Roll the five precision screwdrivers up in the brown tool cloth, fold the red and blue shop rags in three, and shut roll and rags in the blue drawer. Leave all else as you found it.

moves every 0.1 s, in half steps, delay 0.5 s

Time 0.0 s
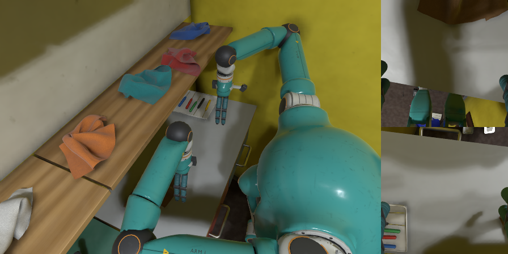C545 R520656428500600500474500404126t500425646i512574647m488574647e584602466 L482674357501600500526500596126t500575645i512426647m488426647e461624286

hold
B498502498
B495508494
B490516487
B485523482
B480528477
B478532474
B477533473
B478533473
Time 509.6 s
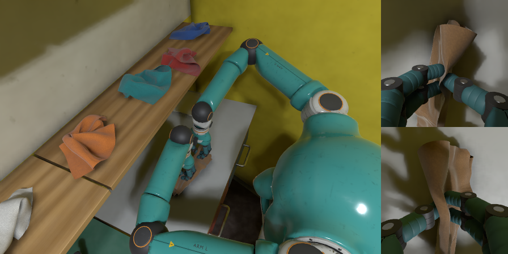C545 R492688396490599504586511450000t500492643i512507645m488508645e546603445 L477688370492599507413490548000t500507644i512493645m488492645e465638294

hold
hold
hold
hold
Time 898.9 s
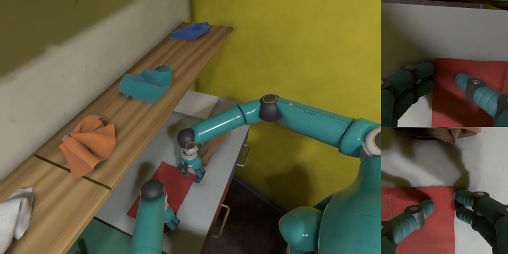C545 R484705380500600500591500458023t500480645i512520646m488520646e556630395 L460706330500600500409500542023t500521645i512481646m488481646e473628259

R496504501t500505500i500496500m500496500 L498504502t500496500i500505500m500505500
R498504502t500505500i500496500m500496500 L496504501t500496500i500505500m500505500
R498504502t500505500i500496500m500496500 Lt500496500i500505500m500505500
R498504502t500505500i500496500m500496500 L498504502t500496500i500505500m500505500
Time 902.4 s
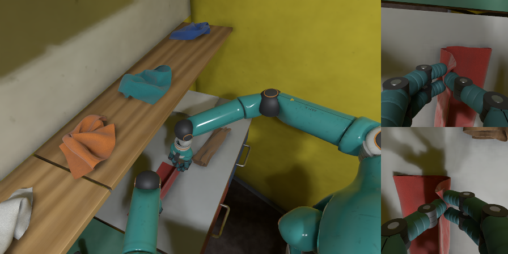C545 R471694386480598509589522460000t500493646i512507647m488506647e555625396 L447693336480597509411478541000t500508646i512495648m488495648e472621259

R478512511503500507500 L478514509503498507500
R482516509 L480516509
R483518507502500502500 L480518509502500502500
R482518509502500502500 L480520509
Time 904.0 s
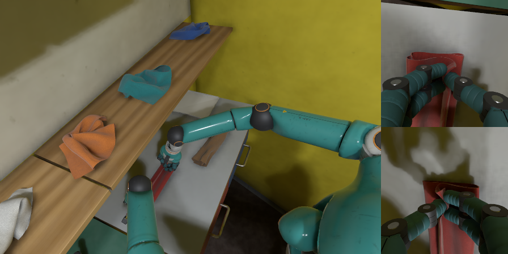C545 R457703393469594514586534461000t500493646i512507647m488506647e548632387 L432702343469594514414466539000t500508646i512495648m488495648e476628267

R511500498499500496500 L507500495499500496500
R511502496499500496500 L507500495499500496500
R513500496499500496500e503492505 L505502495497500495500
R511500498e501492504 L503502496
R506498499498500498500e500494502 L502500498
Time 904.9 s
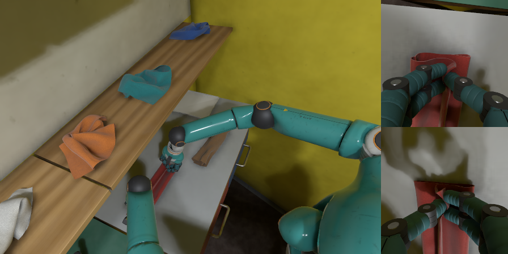C545 R460703392472595513587531461000t500493646i512507647m488506647e549631389 L433703342473595513413470540000t500508646i512495648m488495648e476628267

hold
hold
hold
R500500502t500510494i500492496m500493496 L498498500t500489494i500509495m500509495
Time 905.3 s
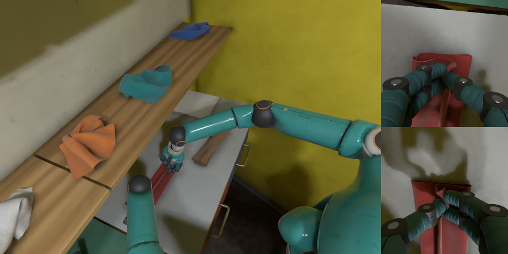C545 R461703391473596512587530460000t500493646i512507647m488506647e550631389 L434703342473595512413470540000t500508646i512495648m488495648e476628267

R498498502t500495498i500506499m500506499 Lt500504498i500494498m500494498
R498496502t500480500i500518500m500519500 L498496500t500518499i500480499m500480499
R498494502t500478500i500519500m500520500 L496496499t500522500i500478500m500478500
Rt500481500i500518500m500519500 L498494502t500518501i500481501m500481501
R498496500t500491500m500510500 L500494502m500490500
R498490500502500502500 L500490502502500502500
R498484500503500507500m500503500 L500486502503500505500
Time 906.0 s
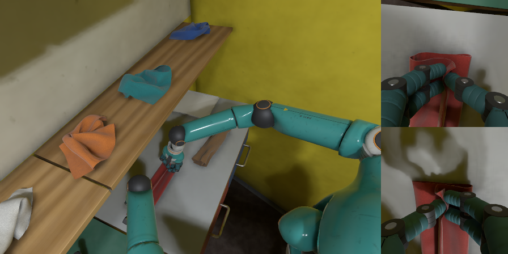C545 R461703392473596512587530460001t500491645i512509646m488509646e549630389 L434703341473595512413470540001t500510645i512492646m488492646e476628267

R498482500503500509500m500501500 L500484500505500507500
R500484500503500509500 L500484500505500509500
R500484500505500509500 L500484500503500509500
R500484500505500509500 L500482500503500509500
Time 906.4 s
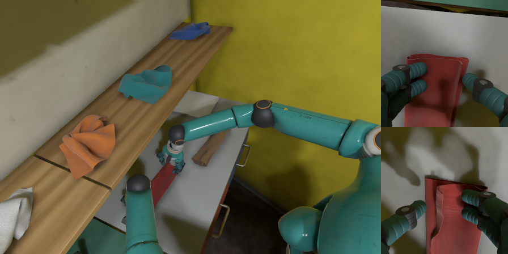C545 R460702392473595512587530460042t500470645i512528647m488528646e549630389 L433701341473595512413470540043t500531646i512471647m488471647e476628267

R505480497505500509500 L507480497504500511500
R511478496504500511500 L511478494506500511500
R513478494504500513500 L515478492506500511500
R515480494506500511500 L517478493504500513500
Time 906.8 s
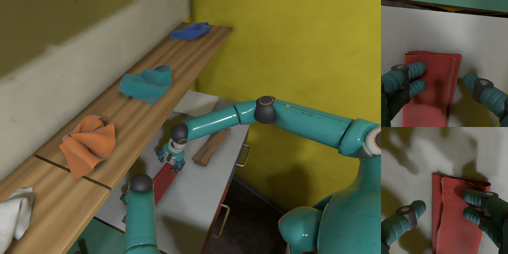C545 R460698392467593515585536461044t500469645i512530647m488530646e552628392 L433698342467593515415464539044t500531646i512470647m488470647e474625264

R513478494506500511500 L517478493504500513500
R511478494504500511500 L515478492506500511500e495478483
R509486497 L509488495e496484489
R504494501502500502500
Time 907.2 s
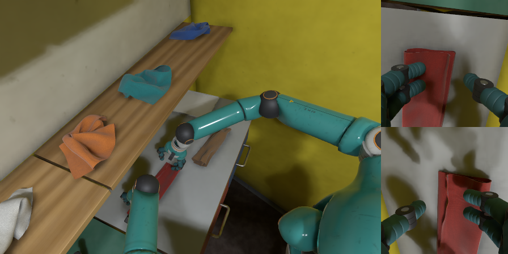C545 R461693391460590518582544463044t500469645i512530647m488530646e555626396 L434693341460590518418456537044t500531646i512470647m488470647e472622260

R500502500
L500498500
hold
R502500498 L502498498
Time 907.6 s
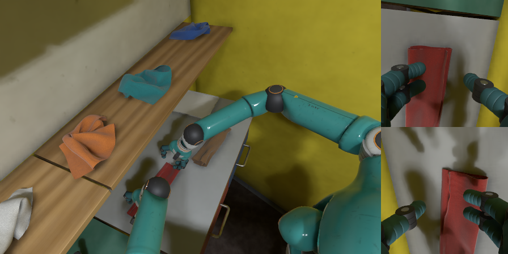C545 R464689390453586521578552465044t500469645i512530647m488530646e560624400 L438689339452585522423448536044t500531646i512470647m488470647e471619255

R513490496500502502500 L513490496500502500500
R528478492500504502500 L526480492502504500500
R544464489500506502500 L539468486504506503500
R555458484502506502500e535466524 L549462484504506503500
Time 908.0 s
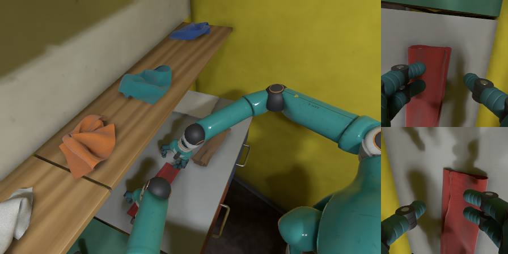C545 R464689390453585522578552465044t500469645i512530647m488530646e561624401 L438689339453585522422448536044t500531646i512470647m488470647e470618255

R559454483502506502500 L553456482504508503500
R557454483502506502500 L555458482504508501500
R557454483502506502500 L553460482502508500500
R557452485502508502500 L553458482502508500500
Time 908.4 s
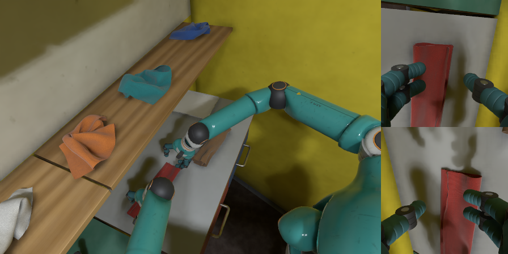C545 R468685389452585523576553463044t500469645i512530647m488530646e563622402 L441686338453585524423447537044t500531646i512470647m488470647e470616253

R548446491 L551454484504508501500
R535438499500506500500 L545450487504506501500e503466484
R525432510 L533442497502504500500e505460493
R518430515500504498500 L521436505502504500500e506460499
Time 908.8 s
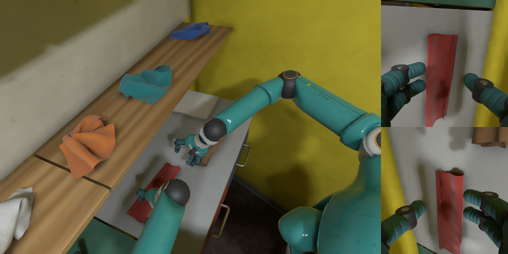C545 R480675386451583526573556461044t500469645i512530647m488530646e571616407 L453677335453583529426445539044t500531646i512470647m488470647e469611247

R516430517500504498500 L517434509502504500500
R516430517500504500500 L515432506
R516426517500504500500 L515428506502502500500
R516426515500504500500 L515430508502504500500
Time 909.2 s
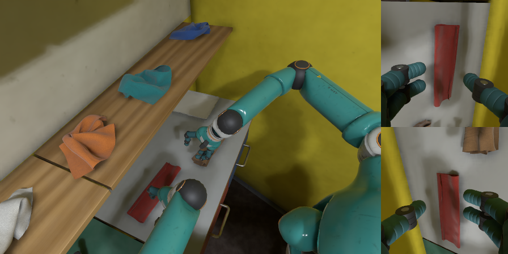C545 R489663384451582529570557457044t500469645i512530647m488530646e578609410 L463666332454582533429443541044t500531646i512470647m488470647e468605242

R516428517500504500500 L515432508502504500500
R516428517500504500500 L515432508502504500500
R516426517500506500500 L515430508504502503500
R516426517 L515430506504502503500e514462502
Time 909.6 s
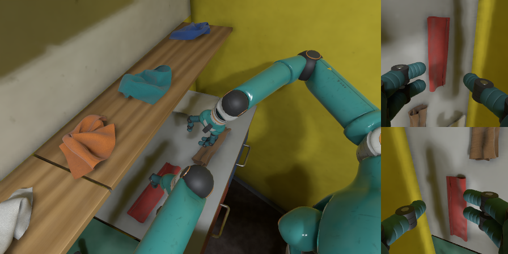C545 R493648388452582530569557456044t500469645i512530647m488530646e583601411 L467651333454582535430442542044t500531646i512470647m488470647e470597242

R515428521502504498500 L515430508502504500500e516460503
R512430526502506498500 L515432508502504500500
R505436535504506499500 L514434512502504500500
R501440543506506499500 L512434516504504501500
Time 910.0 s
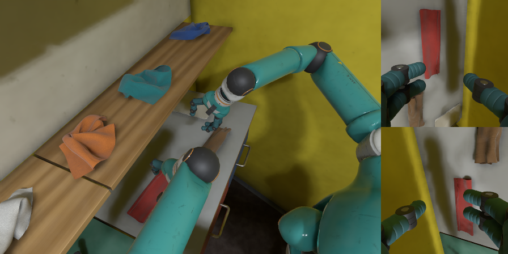C545 R496632392453583532568556453044t500469645i512530647m488530646e587594411 L470637335455581538432441543044t500531646i512470647m488470647e472590242

R499440546506506499500 L509434522504506501500
R499440546507508497500 L508434524504508501500
R499440546507508497500e492472487 L508434524504508499500
R499440546509506497500 L508434526504506499500
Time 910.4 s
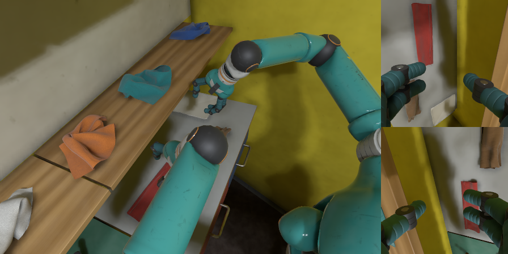C545 R499616396455583534567556451044t500469645i512530647m488530646e590588409 L473622337455579541433440544044t500531646i512470647m488470647e475582243

R501440547508506499500 L508434526504506501500
R499442546506508499500 L508436526504508501500
R499440546506508499500 L508436526504508501500
R499440546509506497500 L508434526504508501500
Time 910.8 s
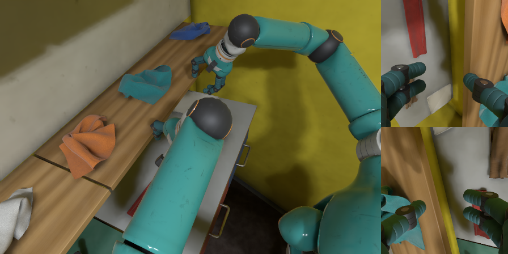C545 R499604407458582540565557450044t500469645i512530647m488530646e589584408 L475607342457578545435438545044t500531646i512470647m488470647e477577246

R501438547509506497500 L508434526504506501500
R499442544506506499500 L508436524506506499500
R498454536506506499500 L505450519504506499500
R498468526 L502466512502504500500
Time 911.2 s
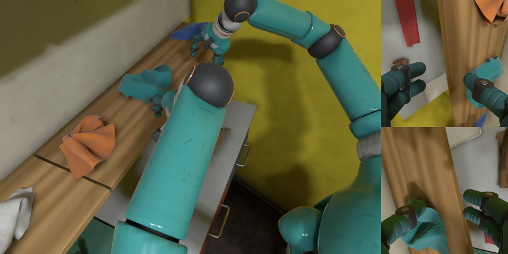C545 R499591417462580545564559450044t500469645i512530647m488530646e587579405 L477593348460577549437437547044t500531646i512470647m488470647e481573250

R498484512 L501484506
R501494504502502500500
hold
L500500500
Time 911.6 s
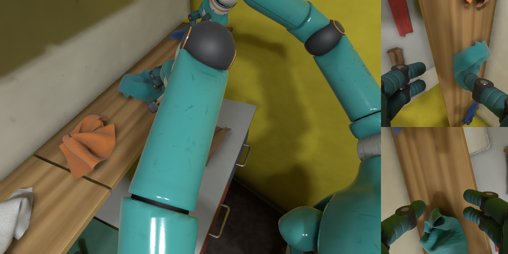C545 R499578427465579551562560450044t500469645i512530647m488530646e583574400 L479579353463576554440436548044t500531646i512470647m488470647e485568255

hold
B506496496
B517489488
B529480480
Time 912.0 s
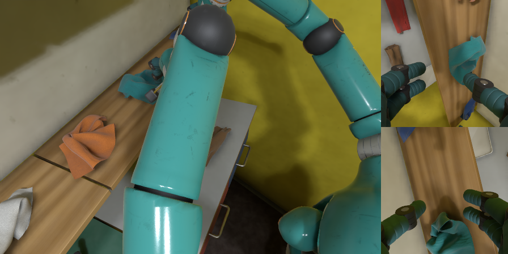C545 R499575429466578552562560450044t500469645i512530647m488530646e580572398 L479576354463575555440436548044t500531646i512470647m488470647e487566257

B539473473
B546468468
B549466466
B549466466
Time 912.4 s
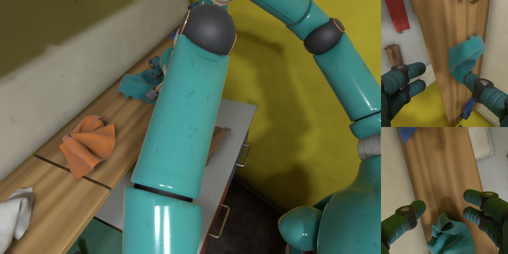C545 R500574430467578553561561450044t500469645i512530647m488530646e581572399 L479576355464575555441436548044t500531646i512470647m488470647e487566258

B546469468
B540473472
B531479478
B520487486
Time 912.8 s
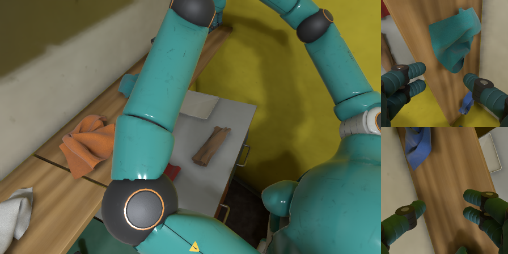C545 R504575457471578556557560444044t500469645i512530647m488530646e582572416 L477577384468575558445436553044t500531646i512470647m488470647e478566283

B508495494
hold
hold
hold
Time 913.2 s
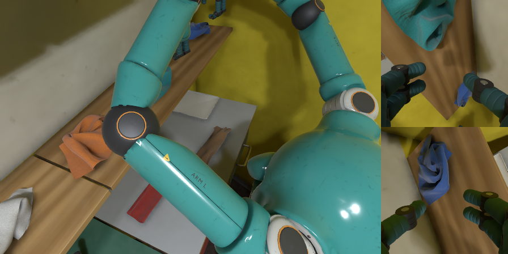C545 R511576485476578558552560439044t500469645i512530647m488530646e585572438 L477577415474576560450436558044t500531646i512470647m488470647e469566315

hold
hold
hold
R501496496
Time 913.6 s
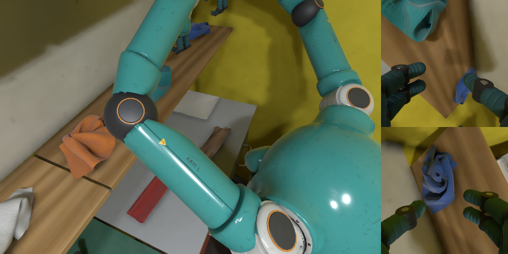C545 R513575489477578558551561439044t500469645i512530647m488530646e586572443 L478576420475575561451436559044t500531646i512470647m488470647e467566323

hold
hold
L500500502 B501500501
R500500500 B506496511
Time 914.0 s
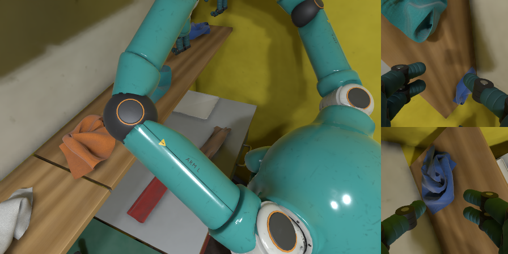C545 R512575489478578558551560439044t500469645i512530647m488530646e586572443 L478577420475575561451436559044t500531646i512470647m488470647e467566323

B515490528
B525484546
B530481554
B530482554
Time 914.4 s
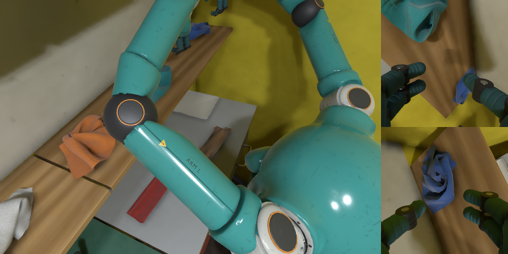C545 R512575489477578558551560439044t500469645i512530647m488530646e586572443 L478576420475575561451436559044t500531646i512470647m488470647e467566323

B524485544
B514491526
hold
hold
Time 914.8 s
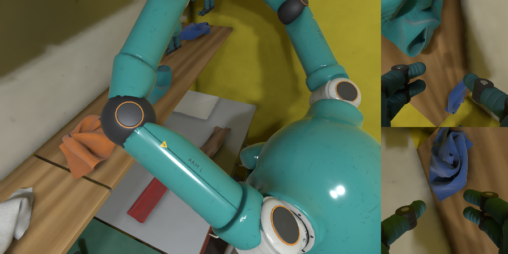C545 R495575491472578556556561444044t500469645i512530647m488530646e576572450 L468576419469575558446436554044t500531646i512470647m488470647e466566322

hold
hold
hold
hold
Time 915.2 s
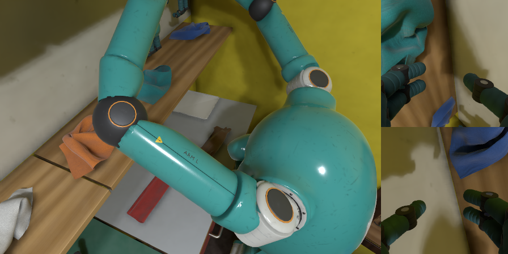C545 R474575493466578552562560450044t500469645i512530647m488530646e556572462 L454576418463575554440436548044t500531646i512470647m488470647e463566321

hold
hold
hold
hold
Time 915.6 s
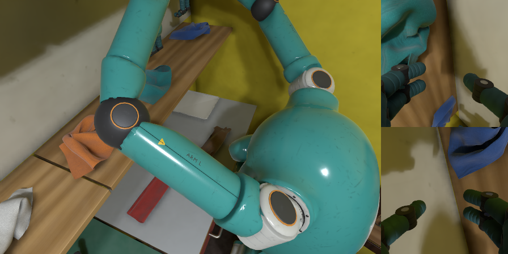C545 R475575492466578553562560450044t500469645i512530647m488530646e556572462 L455576417463575555440436548044t500531646i512470647m488470647e464566320

hold
R500498500e489516504
Re481526507
Re477530506
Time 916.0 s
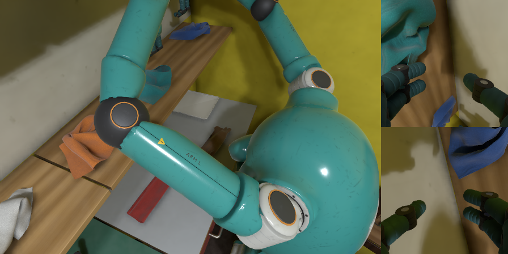C545 R475575492466578553562561450044t500469645i512530647m488530646e556572462 L455576417463575555440436548044t500531646i512470647m488470647e464566321

Re479528505
Re479526503
Re476526500
R500498500e476524498
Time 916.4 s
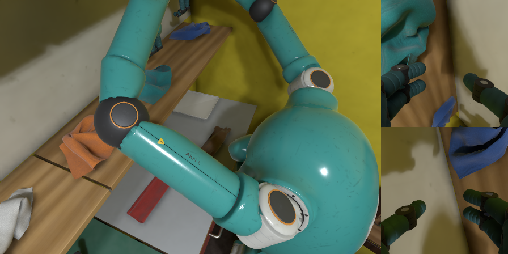C545 R475575492466578553562561450044t500469645i512530647m488530646e555573462 L455576418463575555440436548044t500531646i512470647m488470647e464566321

R500500502500502500500t500505500i500494500m500494500e480522499
R499510504498508502500i500490500m500490500e488514500
R499512508493514505500t500505500i500495500m500495500e498502500
R501514508489518506500t500505500i500495500m500495500e504494499
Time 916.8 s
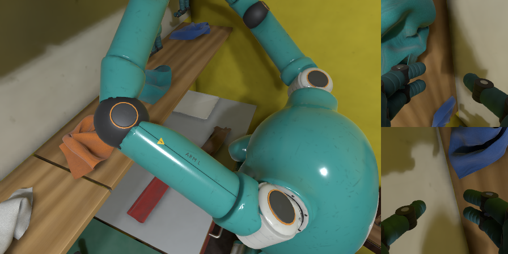C545 R475575492466578552562560450044t500469645i512530647m488530646e551579464 L455576418463575554440436548044t500531646i512470647m488470647e463566321

R500524512485522506500t500505500i500497500e504494501
R498524514485524508500t500503499i500497499e502496500
R498524514485526508500t500501500i500499500e498500500
R500520512487526508500t500503500i500498500m500498500
